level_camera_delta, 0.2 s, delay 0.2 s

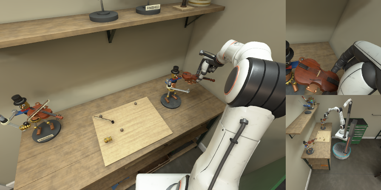R 370 522 698, -19 98 6, 29 0 96, 34, tips 21 28 177, 22 102 178, 9 64 89, -14 61 79, -31 60 72. Base. Head 0 45. Camera 803, 0 71 71, 100 0 0

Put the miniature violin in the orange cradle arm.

R498506499500501499485t503530494i503472493m500500500r500500500l501500500 B500500500
